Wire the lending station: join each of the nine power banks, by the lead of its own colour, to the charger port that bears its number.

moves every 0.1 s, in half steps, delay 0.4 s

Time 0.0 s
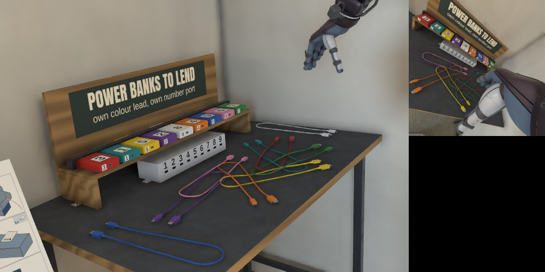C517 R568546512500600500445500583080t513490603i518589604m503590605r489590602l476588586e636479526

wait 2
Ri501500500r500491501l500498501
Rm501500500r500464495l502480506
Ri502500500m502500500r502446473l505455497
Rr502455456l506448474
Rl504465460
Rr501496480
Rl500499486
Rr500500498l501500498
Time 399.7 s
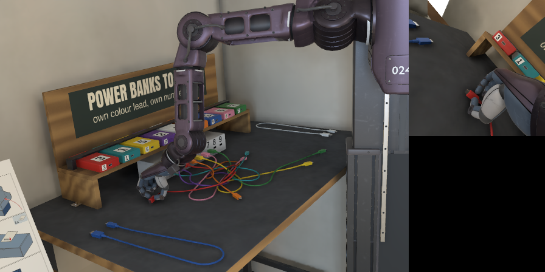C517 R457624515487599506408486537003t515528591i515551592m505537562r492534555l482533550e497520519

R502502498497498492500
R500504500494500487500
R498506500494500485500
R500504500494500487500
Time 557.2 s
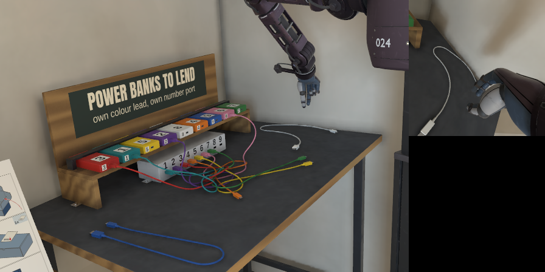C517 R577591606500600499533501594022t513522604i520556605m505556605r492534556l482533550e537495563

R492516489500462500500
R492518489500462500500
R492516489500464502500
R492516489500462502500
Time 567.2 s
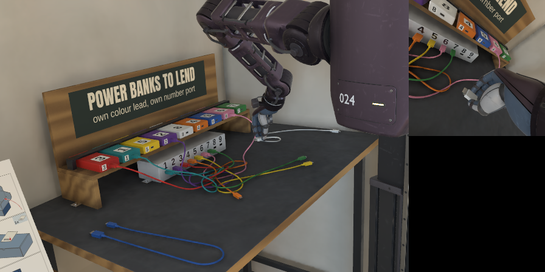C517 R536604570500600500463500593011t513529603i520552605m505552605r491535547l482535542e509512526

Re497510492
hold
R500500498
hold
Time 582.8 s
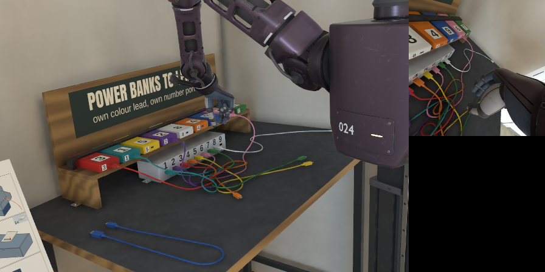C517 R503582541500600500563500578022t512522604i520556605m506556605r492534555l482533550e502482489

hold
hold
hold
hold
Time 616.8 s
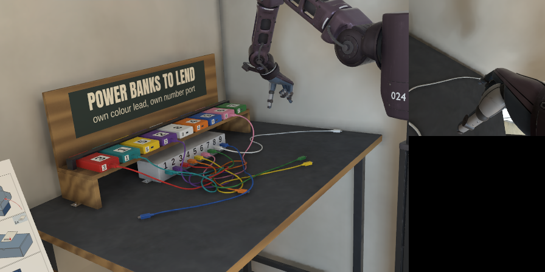C517 R564590619500600500585500552060t513489603i513587604m505537563r492534555l482533550e558491568

hold
hold
hold
hold
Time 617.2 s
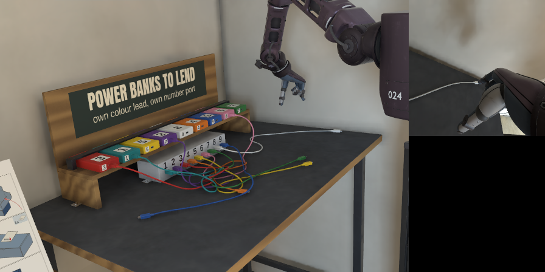C517 R570590622500600500588500548060t513490603i513587604m505537563r492534555l482533550e562491572

hold
hold
Rt500502501i500499501
R498500490500506500500t500509500i499491498
R497502480500512500500t500514495i499488493
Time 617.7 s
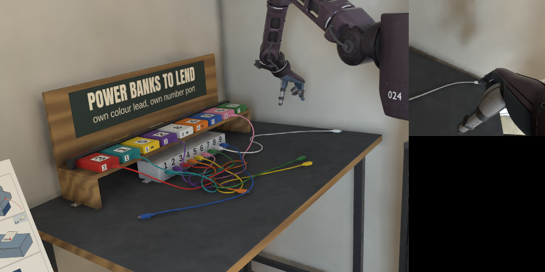C517 R570590622500600500587500548060t513490603i513587604m505537563r492534555l482533550e561491572

R495506468500522500500t500512494i500487488
R494510460500528500500i501490488
R495512452500534500500i501490493
R494510450500536500500i501489497
R494510450500536500500t499495490i501489499
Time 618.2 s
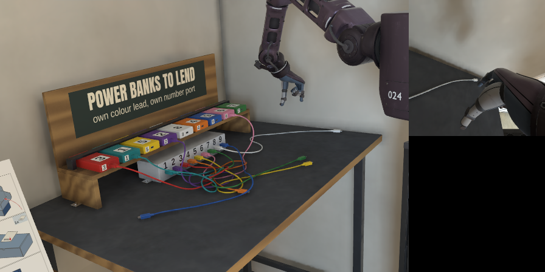C517 R569591618500600500591500540038t512505603i512574599m505537563r492534555l482533550e561491571

R494512448500538500500t499500488i500495500
R492512449500538500500t500509491i500495500
R492510451500536500500t500510494i500497500
R494510450500536500500t501509497
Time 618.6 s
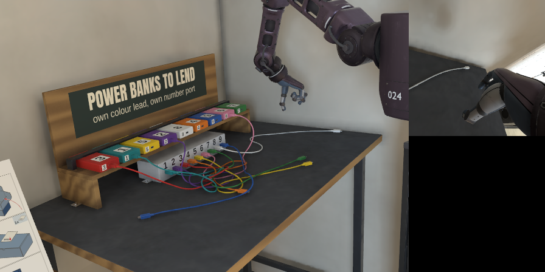C517 R568593609500600500599500516030t513506600i514561591m505537563r492534555l482533550e559492571

R494512450498536500500t501510499
R494512448498538500500t500501499i500497499m500500499
R494512450500538500500t500501500i500499500m500499500
R492512451500536500500t501502500m500499500
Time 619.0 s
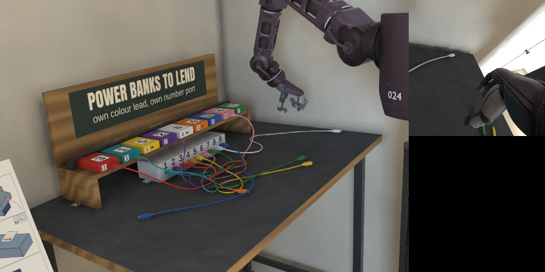C517 R567596598500600501599500488019t513515591i514556591m505537563r492534555l482533550e557493571

R492512451500536500500t501503500m500500501
R494510450500538500500t501503500m500501500
R494510450498538500500t500504498i501496498m500501499r500500499
R494512448498536500500t500502500i500501500m500501500r500500501
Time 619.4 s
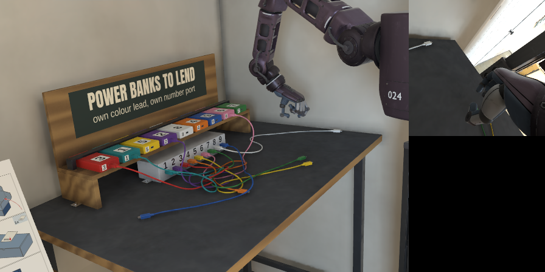C517 R565599588500600500592500462014t514519591i515555591m505536562r492534555l482533550e557495571

R492512451500536500500t500501500
R492512451500536500500m500500501r500500501
R494514450500536500500
R495530456500532500500
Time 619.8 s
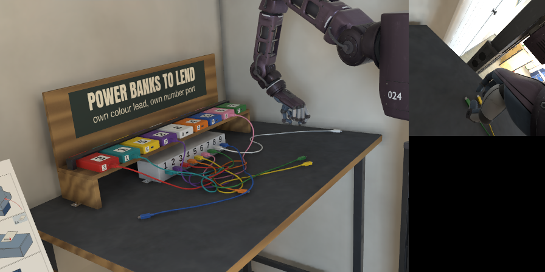C517 R564601578500600500578500438009t514523590i515553590m505537562r492534555l482533550e558496572

R496544464500526500500
R497544478498516502500
R499536492
R500520498500500500500
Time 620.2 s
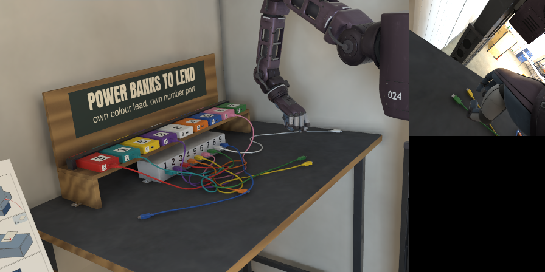C517 R562605568501600500560500420011t514523590i515556591m505537563r492533556l482533550e558498574

hold
hold
R502498498
hold
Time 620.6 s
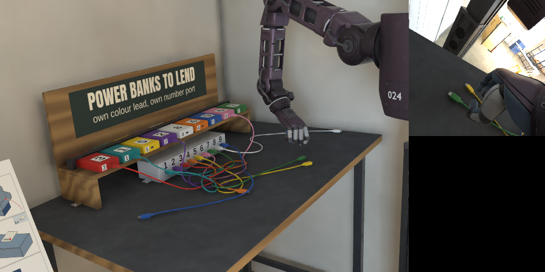C517 R562613565500600500554500416011t514523590i515556591m505537563r492533556l482533550e557505577

hold
hold
R502500498
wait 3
R507512503
R511526508
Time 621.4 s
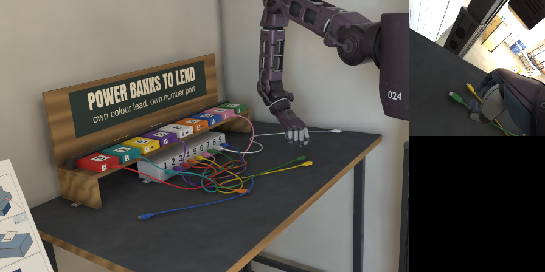C517 R562613565500600500554500416011t514523590i515556591m505537563r492533556l482533550e557505577

R514538510500498502500
R513542508
R509538505
R504530499
R500520498
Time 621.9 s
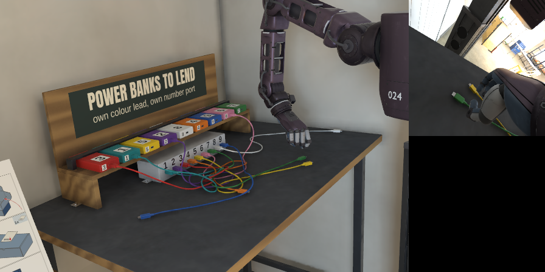C517 R564617567500600500554500416011t514523590i515556591m505537563r492533556l482533550e556509579

R500512498
R500506498
R500502498
hold
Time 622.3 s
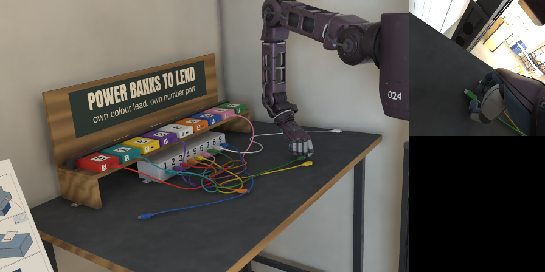C517 R565625568500600500555500416011t514523590i515556591m505537563r492533556l482533550e555516581

hold
Rt500505500i500496500
R497500496
Ri500496500
Ri500496500
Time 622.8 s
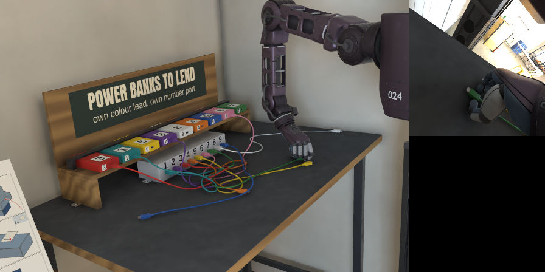C517 R565626568500600500555500416011t514523590i515556591m505537563r492533556l482533550e555516581

Ri500496501
Rt500496500i501496501
Rt500498500i500499500
Rt501503498i501497498m500500498r500500498l500500499
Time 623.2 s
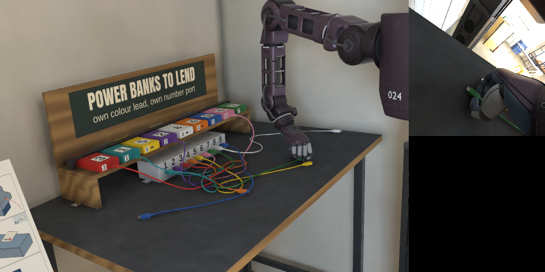C517 R565626568500600500555500416004t515528590i515552591m505537563r492533556l482533550e555516581

Rt501510496i501492496m500500497l500500498
Rt501511495i502491495r500500497
R500498498m500500497l501500498
R502490500t501510496i502491495m500500497r500500498l501501498
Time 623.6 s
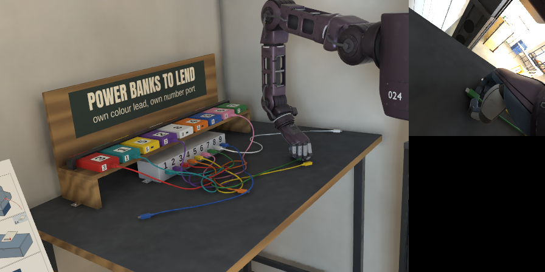C517 R565626568500600500555500416004t515526590i515549591m505537562r492533556l482533550e555516581

R509482505r500500498
R519476515m500500497r500500498l500500498
R527476528
R530480538500496500500m500500498r500500498l500500498
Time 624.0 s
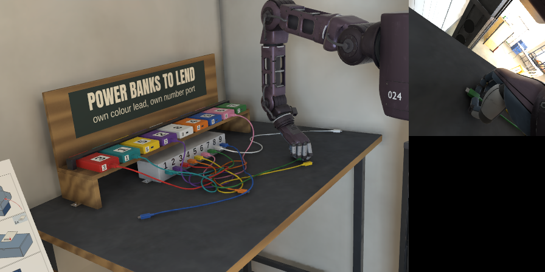C517 R565625568500600500555500416002t515528590i517548591m505537559r492533553l483533547e555516581

R529484544500492500500m500500498r500500498
R530488550502490500500
R529490556502490498500
R530492560500488498500m500501498r500501499l500501499
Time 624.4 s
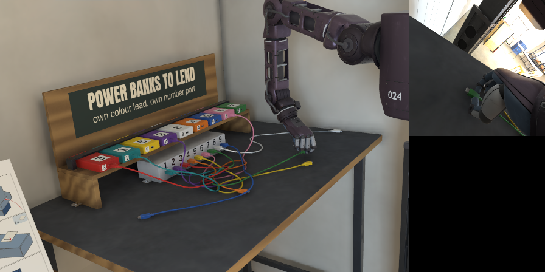C517 R570621574499600500556500417002t515528590i517549591m505537556r492533551l482533545e558512581

R530492560500486500500
R530492560502486500500
R530492560502488500500
R529492558500488500500t502509496r500501499l500501499
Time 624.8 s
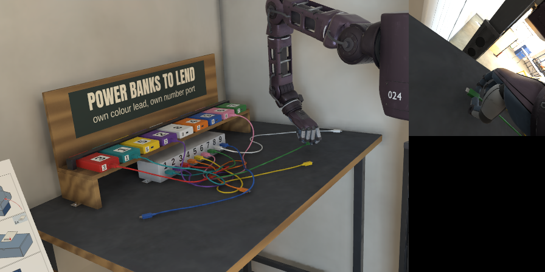C517 R576618586500600500562500422002t515528590i517548591m505537554r492533549l482534544e559512582

R527492557500488500500
R521492545502490500500
R515494530502494500500
R508496515502496500500r499501499
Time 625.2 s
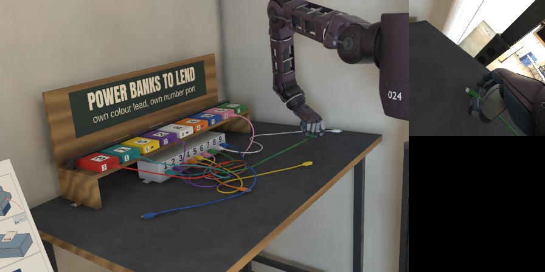C517 R582617599500600499569500428002t515528590i517548591m505538553r492534548l482535543e560515583

hold
hold
hold
hold
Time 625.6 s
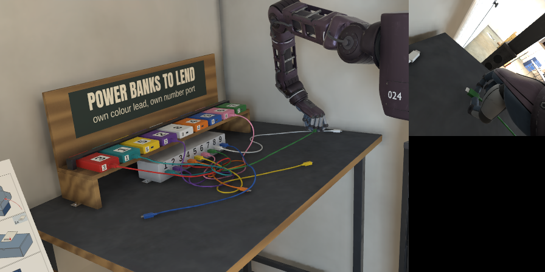C517 R586616607500600500573500432002t515528590i517548591m505538553r492535547l482536543e561517584

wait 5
R500496502500494500500
R499494508500488500500
R496490515500480500500
R495486519500472500500
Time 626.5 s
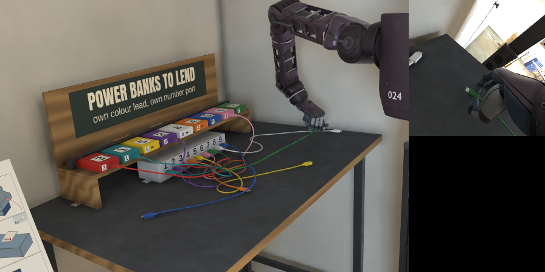C517 R586616607500600500573500432002t515528590i517548591m505538553r491536547l482536543e561517584

R495482523500468500500
R496482525500466500500
R494482527502464500500
R494482527502462500500
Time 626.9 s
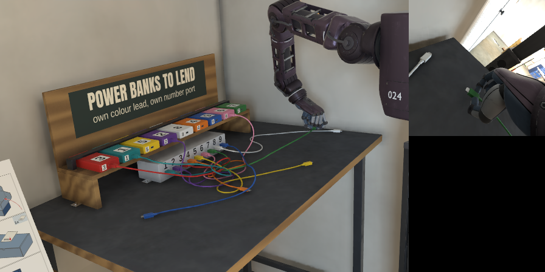C517 R585614610500600500582500443002t515528590i517548591m505538553r491536547l482536543e560516584

R496482525500464500500
R493482523500464500500
R489482522502464500500
R484482517502464500500
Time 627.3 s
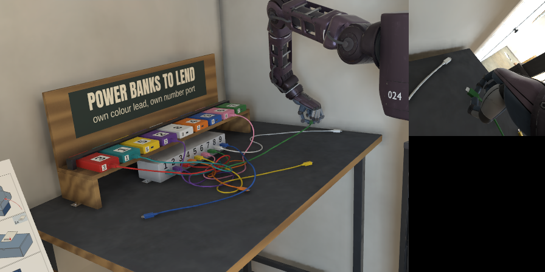C517 R584610616500600500594500466002t515528590i517548591m505538553r491536547l482536543e560513582

R477484510500464500500
R472484502500464500500
R467486499500464500500t502510496
R467486499500464500500
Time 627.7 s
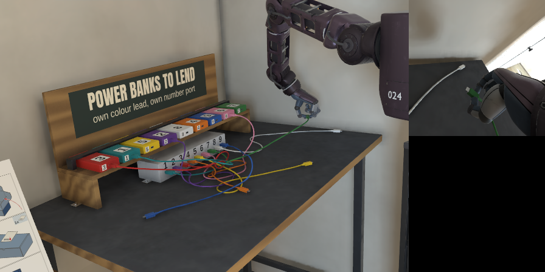C517 R582607621500600500600500492002t516528590i517548591m505538553r491536547l482536543e559509581

R467486499500464500500
R468486501500464500500
R467486499500464500500
R467486499500464502500
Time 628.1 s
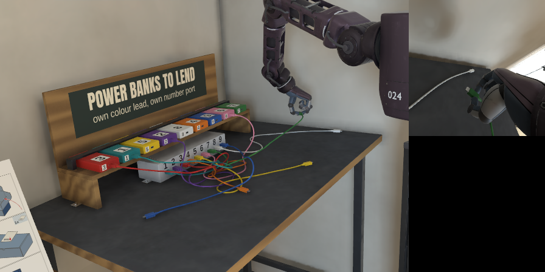C517 R576604622500600500598500519002t516528590i517548591m505538553r491536547l482536543e556505577

R470486501500464502500
R468486501500464500500
R464488502502464500500
R460490502502464500500
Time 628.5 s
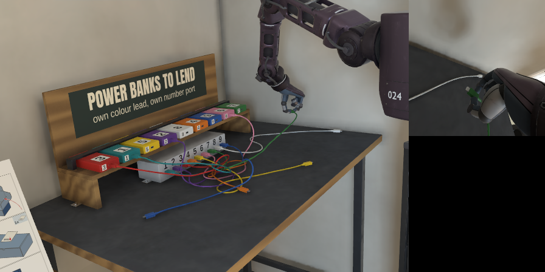C517 R568601622500600500590500544002t516528591i517548591m505538553r491536547l482536543e554501574

R444494507500466502500
R434500508500470502500
R443504509500478500500
R460504506500488500500
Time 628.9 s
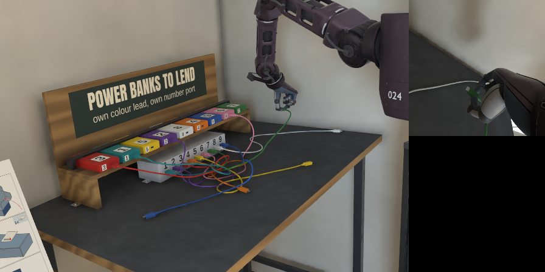C517 R561599623500600500574500567002t516528591i517548591m505538553r491536547l482536543e551499570

R480502501500494500500
hold
hold
hold
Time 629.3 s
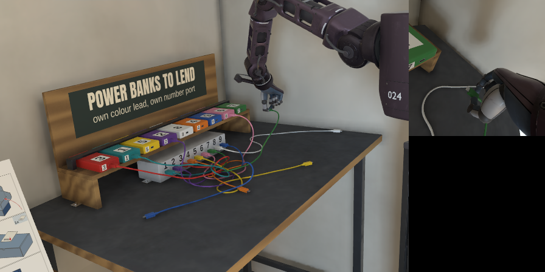C517 R549600625500600500562500578002t516528591i517548591m505538553r491536547l482536543e549501570

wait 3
R491500505504500501500
R478500516507498503500
R462502526511498504500
R453504534515498506500
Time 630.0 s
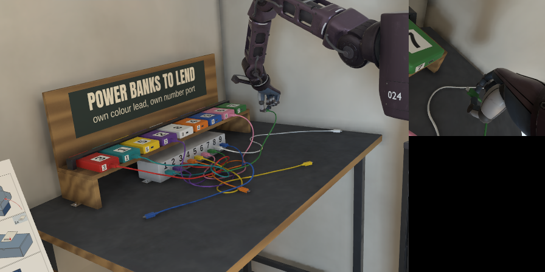C517 R548600626500600500562500579002t516528591i517548591m505538553r491536547l482536543e549501570

R452504532513498504500
R462504526
R472502518
R484500513
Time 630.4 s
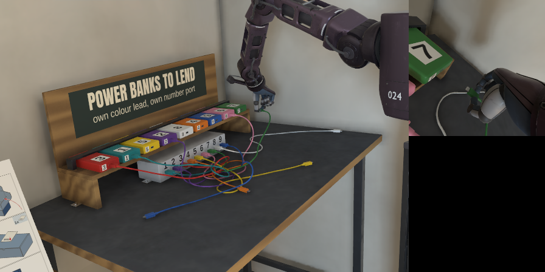C517 R541600631497600507561496579002t516528591i517548591m505538553r491536547l482536543e547505570

R493498505
hold
hold
hold
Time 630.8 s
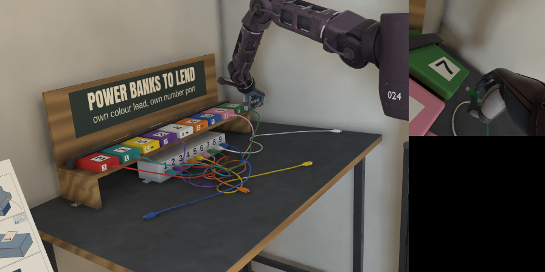C517 R535601636497599509561495579002t516528591i517548591m505538553r491536547l482536543e547510573

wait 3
R496498501
R492498503
R492500503
R494500503
R494500503
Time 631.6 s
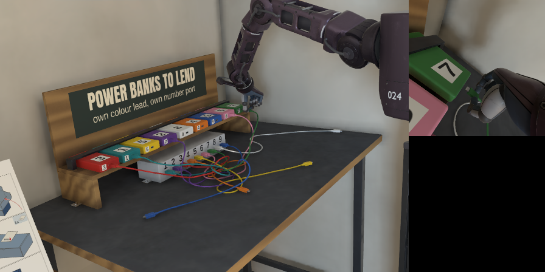C517 R534601637496599510560495579002t516528591i517548591m505538553r491536547l482536543e547510573

R492498503
hold
Rt503510494
hold
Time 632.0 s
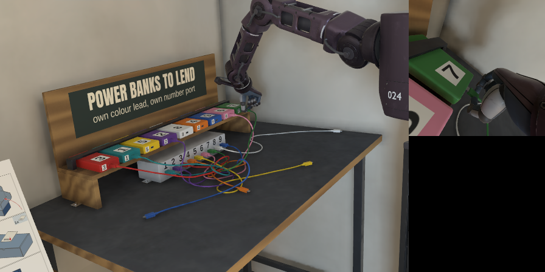C517 R533601638497599510561495579002t516528591i517548591m505538553r491536547l482536543e547512574

hold
hold
hold
hold
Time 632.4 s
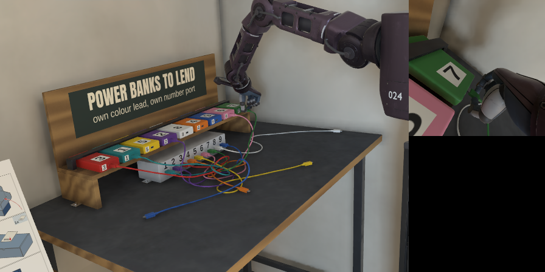C517 R532601638496599510561495579002t515528591i517548591m505538553r491536547l482536543e547512574

R501498496
R505498493
R507498493500502500500
R509500493500504500500
R509500495500506500500
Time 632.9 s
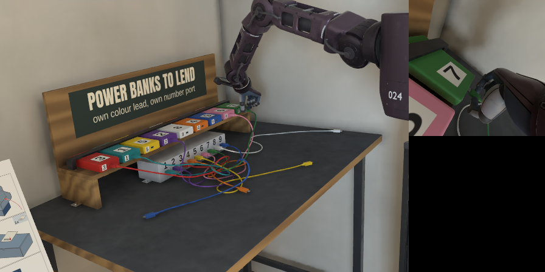C517 R532601638496599510561495579002t516528590i517548591m505538553r491536547l482536543e547512574

R508500497500506500500
R504500497500504500500
hold
hold
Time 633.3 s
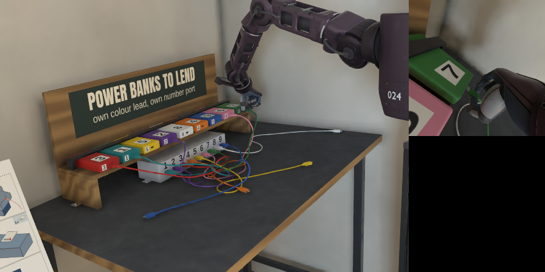C517 R533601637496599510562495578002t517528590i517548591m505538553r491536547l482536543e547511574

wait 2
R499500496498500502500
R499500496494500503500
R501498496491500505500
R501498496491500507500
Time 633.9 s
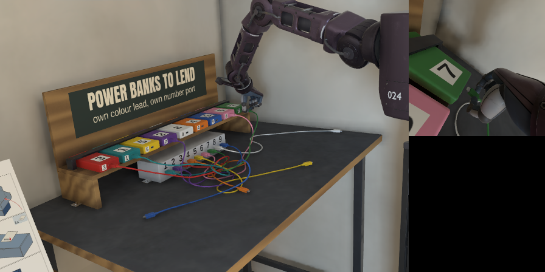C517 R534602637497599510564495577002t517528590i517548591m505538553r491536547l482536543e547511574

R501498496493498505500
R501498496492498503500
hold
R500500498
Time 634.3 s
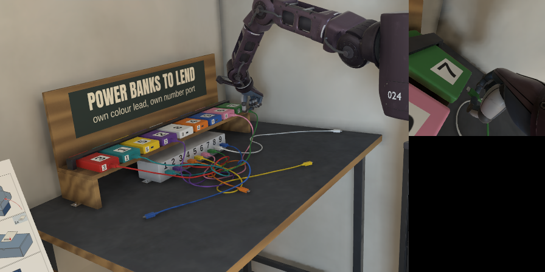C517 R534602636493600504564501577002t517528590i517548591m505538553r491536547l482536543e549510575

hold
hold
hold
hold
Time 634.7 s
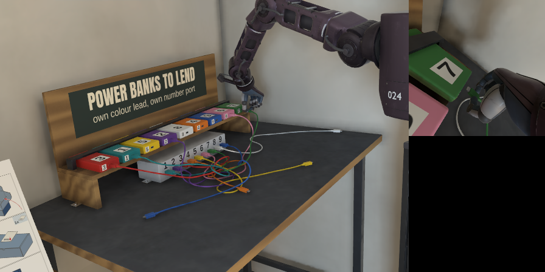C517 R534602636491600501563505577002t517528590i517548591m505538553r491536547l482536543e551510576

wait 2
R498498500
R497498505
R495498505
R494498503
R494498503
R494500503
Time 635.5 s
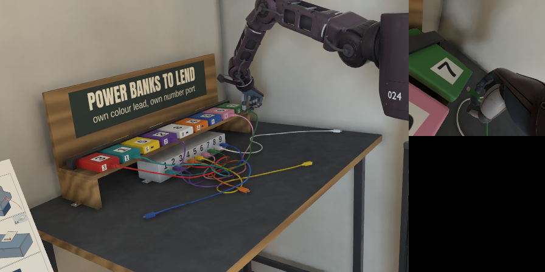C517 R533602637491600501563505577002t517528590i517548591m505538553r491536547l482536543e551511576

hold
R496498501
hold
hold
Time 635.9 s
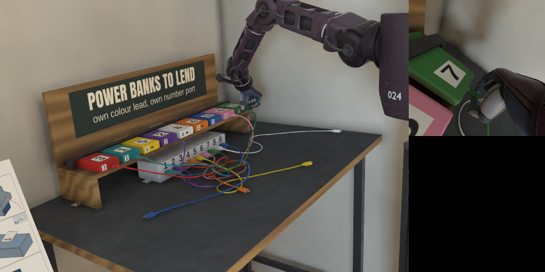C517 R532602638491600501563505577002t516528590i517548591m505538553r491536547l482536543e551512577

R496496501515500508500t502512494i501489493
R494496501528500512500t502517491i501484490
R491494497530500514500t503518490i503484490
R491496497524500512500t503519489
